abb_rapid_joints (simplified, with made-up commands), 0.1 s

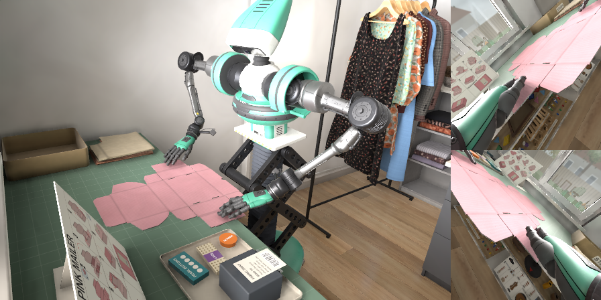R joints -42 102 -21 136 -52 -39 121, 282 -243 740, 21 9 -97, 89 40 23, 25, tips 55 104 74, 26 140 99, 3 148 108, -20 141 102, -40 123 85. L joints 25 95 -83 131 -59 -27 121, 296 267 737, 23 -10 -97, -87 42 -25, 23, tips 55 -104 74, 30 -138 103, 7 -146 111, -14 -139 103, -39 -120 89. Torso joints 240. Base. Camera 941 1076 1440, -52 -76 -39, -83 55 3
T_ROB_R: MoveAbsJ [-41.7,101.5,-21.2,135.9,-52.3,-39.2,120.6], v10, fine, tool0;
T_ROB_R: g_MoveTo 25.4;
T_ROB_R: Set_thumb [55.0,103.7,74.1];
T_ROB_R: Set_index [26.3,139.9,98.5];
T_ROB_R: Set_middle [3.2,148.2,107.7];
T_ROB_R: Set_ring [-19.8,140.6,102.3];
T_ROB_R: Set_little [-40.0,122.8,85.3];
T_ROB_L: MoveAbsJ [25.4,95.4,-83.4,131.5,-58.8,-27.3,120.8], v10, fine, tool0;
T_ROB_L: g_MoveTo 22.6;
T_ROB_L: Set_thumb [55.3,-104.1,74.3];
T_ROB_L: Set_index [29.8,-137.7,102.5];
T_ROB_L: Set_middle [6.7,-145.8,110.6];
T_ROB_L: Set_ring [-14.4,-138.7,103.3];
T_ROB_L: Set_little [-39.3,-120.3,88.6];
Set_torso [239.7];
Set_base [0.0,0.0,0.0];

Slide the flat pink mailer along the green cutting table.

T_ROB_R: MoveAbsJ [-38.7,106.4,-23.9,138.1,-50.9,-41.0,123.4], v200, fine, tool0;
T_ROB_R: g_MoveTo 26.1;
T_ROB_R: Set_thumb [55.1,103.6,74.1];
T_ROB_R: Set_index [26.2,141.1,99.1];
T_ROB_R: Set_middle [3.9,149.6,105.6];
T_ROB_R: Set_ring [-17.7,144.2,98.1];
T_ROB_R: Set_little [-40.1,122.8,85.3];
T_ROB_L: MoveAbsJ [25.8,97.8,-82.3,133.7,-54.7,-25.5,117.7], v150, fine, tool0;
T_ROB_L: g_MoveTo 23.1;
T_ROB_L: Set_thumb [54.8,-103.8,74.3];
T_ROB_L: Set_index [27.2,-142.3,98.5];
T_ROB_L: Set_middle [7.1,-146.7,108.2];
T_ROB_L: Set_ring [-16.9,-142.8,99.2];
T_ROB_L: Set_little [-40.0,-122.8,85.1];
